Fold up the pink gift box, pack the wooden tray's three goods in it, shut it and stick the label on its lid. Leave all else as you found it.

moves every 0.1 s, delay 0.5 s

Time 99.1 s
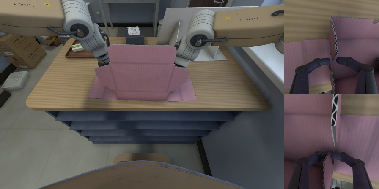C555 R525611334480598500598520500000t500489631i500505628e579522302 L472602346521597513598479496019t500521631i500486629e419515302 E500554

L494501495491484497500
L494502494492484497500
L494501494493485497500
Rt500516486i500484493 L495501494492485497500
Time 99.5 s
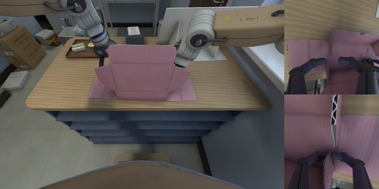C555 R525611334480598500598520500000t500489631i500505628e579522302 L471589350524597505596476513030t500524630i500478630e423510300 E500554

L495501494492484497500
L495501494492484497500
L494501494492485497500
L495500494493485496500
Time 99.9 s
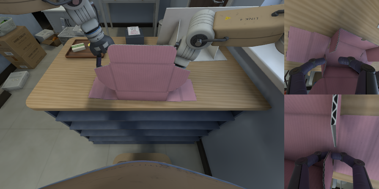C555 R525611334480598500598520500000t500489631i500505628e579522302 L469588348528596499589475538030t500524630i500477631e421511301 E500554

L495501494493485496500
L495501494492484497500
L495500494492484497500
Rt500516486i500484494 L495501494492485497500
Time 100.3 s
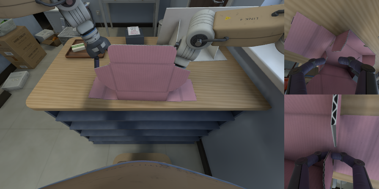C555 R525611334480598500598520500000t500489631i500506628e579522302 L467588346533594495576477560030t500524630i500477631e417514301 E500554

L495501494492485497500
L495501494492484496500
L495500494492484496500
L495501494492485497500
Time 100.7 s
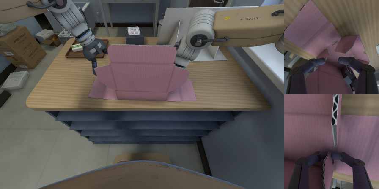C555 R525611334480598500598520500000t500489631i500506628e580522302 L465589345539592493559481579030t500524630i500477631e411518301 E500554

L495501494492485497500
Rt500516485i500485495 L495501493492484496500
L495500494492484496500
L496500494493486497500
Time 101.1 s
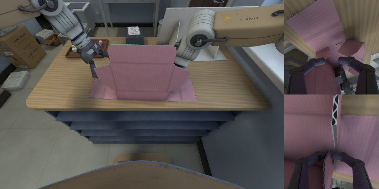C555 R525611334480598500598520500000t500489631i500506628e579522302 L463590343545589492538489592030t500524630i500477631e405522300 E500554

L498500496496492498500
hold
hold
hold
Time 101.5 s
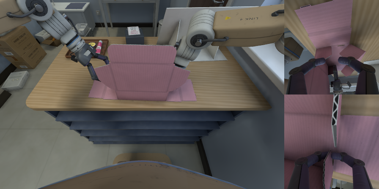C555 R525611334480598500598520500000t500490631i500506628e579522302 L461591341551586493515499599030t500524630i500477631e398526298 E500554

hold
hold
L502499498
hold
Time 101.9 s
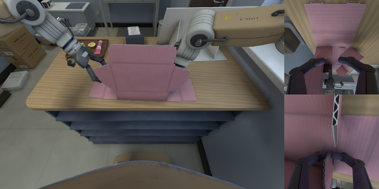C555 R525611334480598500598520500000t500490630i500506628e580522302 L459591340555583494502506600030t500524630i500477631e394529296 E500554

L502499498
Rt500516484i500486496
hold
Li500499501
Lt500510505i500490506
Lt500535511i500464513
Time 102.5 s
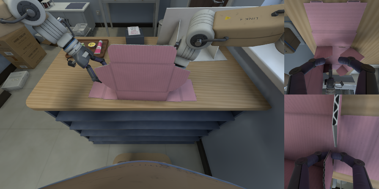C555 R525611334480598500598520500000t500490630i500506628e579522302 L460591340555584494502506600030t500524630i500477631e394529296 E500554

Lt500560504i500437505
Lt500566491i500433493
Lt500545485i500454487
Li500476487
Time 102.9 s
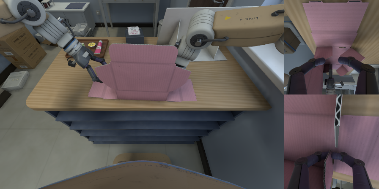C555 R525611334480598500598520500000t500490630i500506629e579522302 L460591340555584494502506600031t500524631i500477631e394529296 E500554

Lt500506495
hold
hold
hold
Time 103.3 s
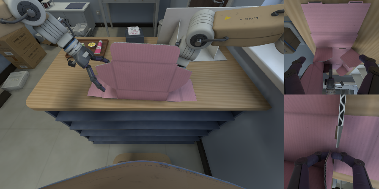C555 R525611334480598500598520500000t500490630i500506629e579522302 L460591340555584494502506600126t500589635i500413638e394529296 E500554

L509518505496501496500
L517535512493503492500
Rt500514488i500483493 L521535512494503490500
L521524507496501491500
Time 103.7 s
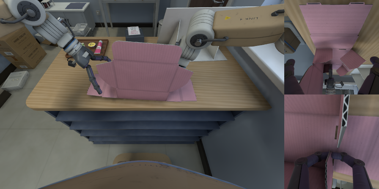C555 R525611334480598500598520500000t500490629i500506630e579522302 L460591340555584494502506600126t500600627i500400630e394529296 E500554

L520513502498500494500
L519504501500500496500
L517499500502499498500
R501502498500500501500 L515497500502499499500
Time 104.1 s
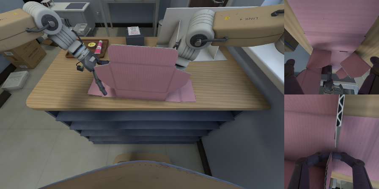C555 R525611334480598500598520500000t500493627i500506630e579522302 L465601343560578486506512599126t500601627i500400630e401533300 E500554

L510497500i500498498
Rt500514489i500482491 Li500498499
L503499499501499500500
Li500498499
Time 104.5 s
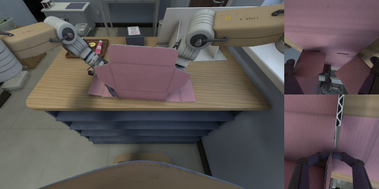C555 R525611334480598500598520499000t500492627i500506631e579522302 L473606345567573484508514599126t500601627i500400630e410539303 E500554

Li500501501
Lt500494506i500509506
L502498498501499500500t500488511i500517511
L502498497503499500500t500488511i500502502
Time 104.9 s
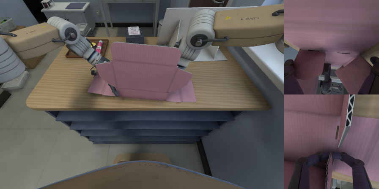C555 R525611334480598500598520499000t500493627i500506631e580522302 L476605345567572484509513599126t500601627i500397628e412540303 E500554

L502498497t500490507
L501498496502499501500t500497501i500506504
Rt500513490i500481490 L502498494502500501500t500495502i500520513
L501498494503500500500t500492504i500528516
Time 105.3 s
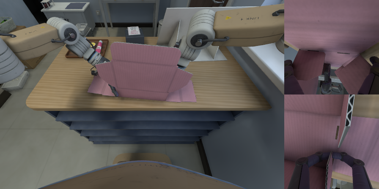C555 R525611334480598500598520500000t500493628i500506631e580522302 L476605345568572485508513599126t500598629i500398629e411540303 E500554

L501498494503500500500t500490505i500522512
L501499495503500500500t500490505i500519509
L502499495t500486507i500520508
L503499495503499500500t500487507
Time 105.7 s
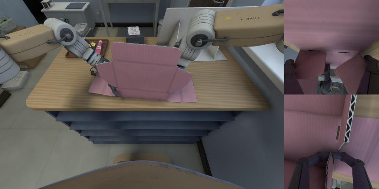C555 R525611334480598500598520500000t500493628i500506631e580522302 L476605344568573488507509599126t500591635i500401631e407541302 E500554

L503500495504499500500t500487507
Ri500481488 L504500496504500500500
L504500497504500500500t500489505i500514506
L505501497504500500500i500515506
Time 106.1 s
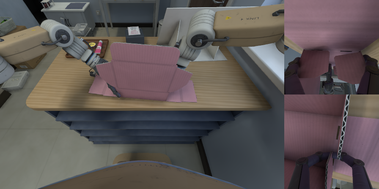C555 R526611334480598500598520500000t500492628i500506631e580522302 L475605343568573490508507599126t500586637i500414638e404542301 E500554

R500502498
hold
hold
R499502498500498502500 L503499494502499500500
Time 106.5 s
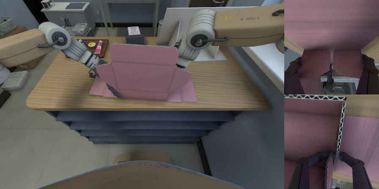C555 R526611334481598500598519500000t500492628i500506631e580522302 L475605342568573492507504600126t500582640i500417639e401543299 E500554

R498502497500497502500 L501499490502497500500
R498502496500496502500 L500499488503496500500
R498502496499496501500 L499500488503496500500
R498502496499497501500 L500500490502497500500
Rt500513490i500480487 L501500494
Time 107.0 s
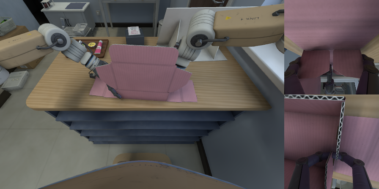C555 R526611334481598500598519500000t500492628i500506631e580522302 L475606342568573493507503600126t500582641i500417639e400544299 E500554

R500502497500499502500
Li500516507
hold
hold
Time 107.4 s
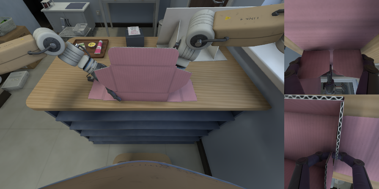C555 R525611333481598499598519505000t500492628i500506631e579522302 L474606338568573498501502600126t500582641i500417639e393546295 E500554

L501499499500500500500
hold
hold
hold
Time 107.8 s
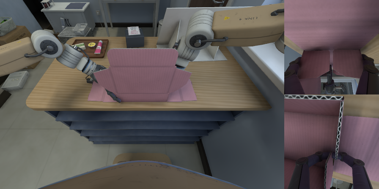C555 R525611333480598499598520507000t500492629i500506631e579521302 L474606337568573499499502600126t500582641i500417639e392547295 E500554

L501499499500500500500
Rt500513491i500480486
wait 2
R500500498t500509494i500485491 Lt500493503i500512505
R499494498499501501500t500503498i500495497 Lt500498501i500503502
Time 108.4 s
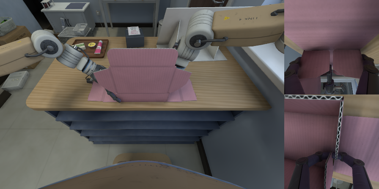C555 R525611333480598499598520507000t500492629i500506631e579522302 L474606337569573498499503600126t500582641i500417639e392547295 E500554

R498477501500502500500t500499500i500501500 Lt500501500i500500501
R499460505500504499500t500497500i500503500 Lt500499500i500501500
R503452507500505498500t500495499i500506499 Lt500498501i500502501
R511456507500505498500t500482500i500519499
R528472504t500477501i500521498 Lt500502499i500498499
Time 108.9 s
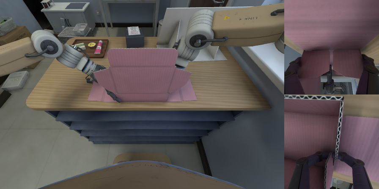C555 R525611333480598499598520507000t500492629i500506631e579521302 L474606337569573498499503600126t500582641i500417639e392547295 E500554

R544490501t500486501i500517498 Lt500500501i500503502
R553499499t500497501i500506500 Lt500505497i500497499
R551502498t500503500i500499500
R546510498t500503500
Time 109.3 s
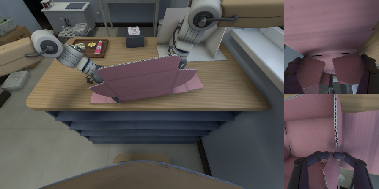C555 R525595336482598500598518502008t500487629i500512631e577513300 L474606337569573498499503600126t500584640i500415638e392547295 E500554

R540521499500501498500t500502499
R529533499500500497500
R519539499500500497500
R510527498
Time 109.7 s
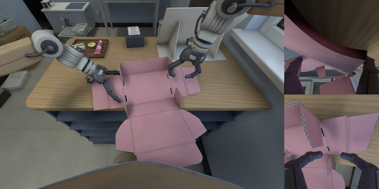C555 R543591337482598500598518500042t500471631i500529630e588509296 L474606337569573498499503600126t500586639i500415639e392547295 E500554

R503508498
hold
hold
hold
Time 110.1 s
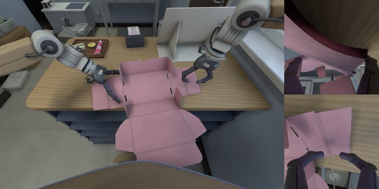C555 R558602337485599500599515500037t500473630i500527630e599513293 L474606337569573498499503600126t500588637i500413638e392547295 E500554

R500499499
hold
R501499499
hold
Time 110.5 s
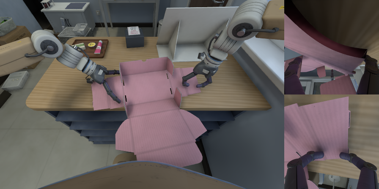C555 R560607336486599500599514499037t500473630i500527630e600517294 L474606337569573498499503600126t500588637i500413638e392547295 E500554

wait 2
L497498506502499501500
L494499513503498501500
L493499517504499501500
L493500517505500501500
L494500515506500501500
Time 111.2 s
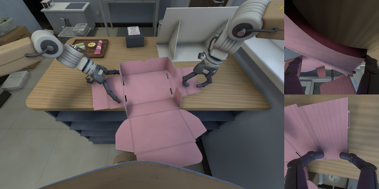C555 R560607337486599500599514499037t500473630i500527630e600517294 L474606337569573498499503600126t500588637i500413638e392547295 E500554

L495500512506500501500
L496500508506500501500
L497500505506499500500
L499501502504499500500
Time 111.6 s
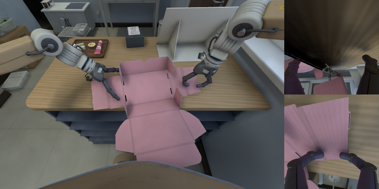C555 R560607337486599500599514499037t500473630i500527630e600517294 L472607342568573502498500600126t500588637i500412638e393546295 E500554

L500500500502500500500
L500501499
L500501499501500500500
Li500503502
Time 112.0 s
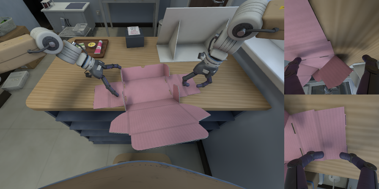C555 R560607337486599500599514499037t500473630i500527630e600517294 L469607348567574508498491600126t500588637i500412638e394546296 E500554

L499500498
R500496499t500503500i500496500 Li500504503
R499481499t500503499i500493498
R497465498t500503500i500497500 Li500504503
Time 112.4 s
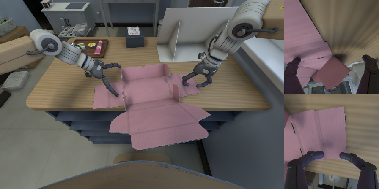C555 R560607337486599500599514499037t500473630i500527630e600517294 L469607349567573510498488599126t500588637i500411637e393546295 E500554

R490461495500498500500t500504498i500492497
R480465492499496501500t500500501i500501501 Li500505503
R470472490499494502500t500502499i500494498
R465479489499493503500t500498501i500503502
R463481488499492503500 Li500505502
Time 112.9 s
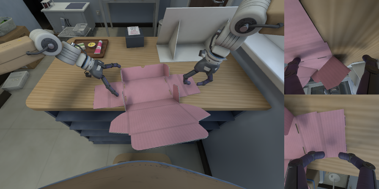C555 R560602337486599500599514499030t500476630i500523630e600516294 L469607349567573511497488599126t500588637i500411637e393546295 E500554

R464485489500493503500i500504502
R471500491500494503500
R481516493500496502500 Li500506503
R491514496e495507505
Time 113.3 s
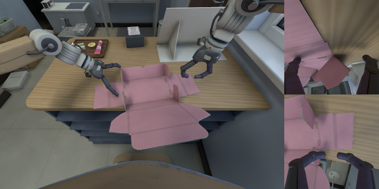C555 R550588334484599499598516506025t500478629i500519629e596508293 L469607349567573510498488599126t500588637i500411638e393546295 E500554

R498505498e497501501
hold
hold
hold
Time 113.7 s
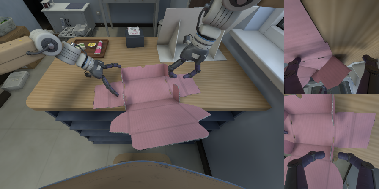C555 R537586330480598497597520515030t500476630i500522631e590506294 L469607349567573510497488599126t500588637i500412638e393546295 E500554

hold
R500515499t500503499i500498499
R500529499t500505499i500494498 Li500506504
R500527499t500503500i500498500
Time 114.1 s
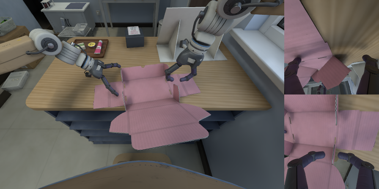C555 R535589330480598497597520516030t500476630i500523631e589507295 L469607349567573510498488599126t500588637i500412638e393546295 E500554

R500517499t500503500i500496499
R500508498t500499501i500502501
Li500507503
R501499499
Rt500499500
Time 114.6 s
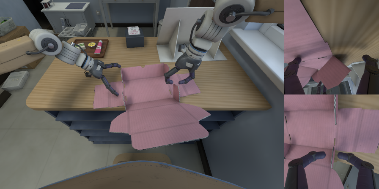C555 R535595330480598497597521516026t500478629i500521630e589511297 L469607349567573510498488599126t500588637i500412638e393546295 E500554

hold
hold
Rt500506500i500495500 L500501499
L500502499
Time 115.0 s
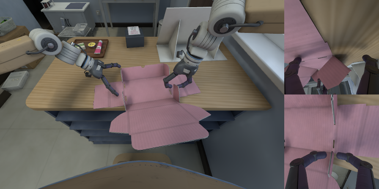C555 R535600330480598497597521516024t500480630i500520630e589514298 L469607349567573510498488599126t500588637i500412638e393546295 E500554

Rt500505500
Rt500503500i500495500 Li500507504
Ri500495500
Rt500502500i500495500
Rt500503500i500495500
R500499499t500504500i500495500
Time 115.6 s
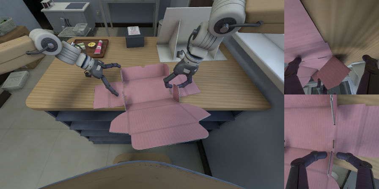C555 R535600330480598497597521516019t500483630i500518630e589514298 L469607349567573510498488599126t500588637i500412638e393546295 E500554

R499501502t500504500i500495500
R498504505t500504500i500495500
R498506507t500504500i500495500
R498507508t500501498i500497498
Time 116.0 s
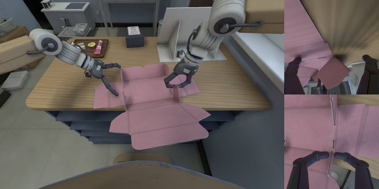C555 R535600330480598497597521516010t500486630i500513630e589514298 L469607349567573510498489599126t500588637i500412638e393546295 E500554

R497509508t500506495i500489493
R497510508t500511491i500482486
R497511507t500513491i500481486
R497511506t500513491i500481487
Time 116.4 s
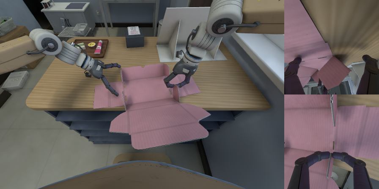C555 R534601331480598497597521516001t500490630i500508631e588515298 L469607349567573510498489599126t500588637i500413638e393546296 E500554

R497511505 L501502499
R497511504i500482489
R499509502i500483490
R500507501
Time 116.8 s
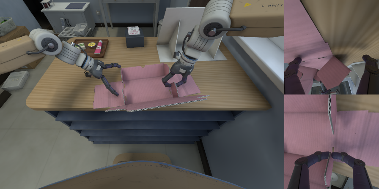C555 R533605335480598496597520516000t500490630i500507630e584517300 L469607349567573510498489599126t500588637i500413638e393546296 E500554

R500504500
hold
hold
L500499499500500500500
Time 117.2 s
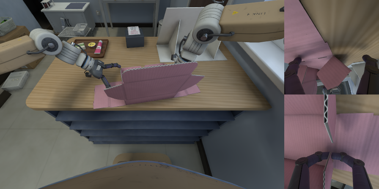C555 R532610338480598496597520516000t500491629i500505628e581521301 L469607349567573510498489599126t500588637i500413638e393546296 E500554

hold
hold
L501499499i500501501
L500499499500500500500
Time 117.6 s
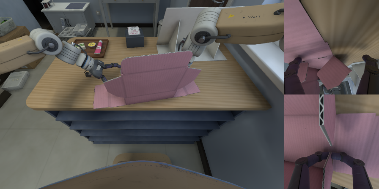C555 R532611338480598497597520516000t500491629i500505628e581522302 L469607349567573510498489599126t500588637i500413638e393546296 E500554

Li500500501
Li500499499
hold
Li500498498
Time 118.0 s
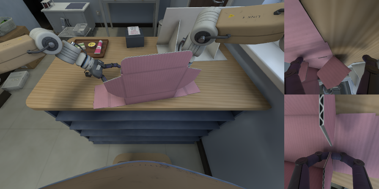C555 R532611338480598497597520516000t500491629i500505628e581522302 L469607349567573509498490599126t500588637i500416640e394546296 E500554

R500502499 Lt500511491i500485490
R500504499t500512491i500484491 Lt500514489i500480487
R500505499 L501498499i500484489
R500506499 Li500493495
R500507499 L501497498501500500500
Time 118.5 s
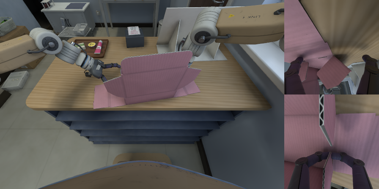C555 R532611338480598497597520516000t500491629i500505628e581522302 L469607349567573509498490599126t500588637i500416640e394546296 E500554

Rt500512492i500483489 L501493498502499500500
L499492494499497501500
L496494488493494501500
L494497483489492500500
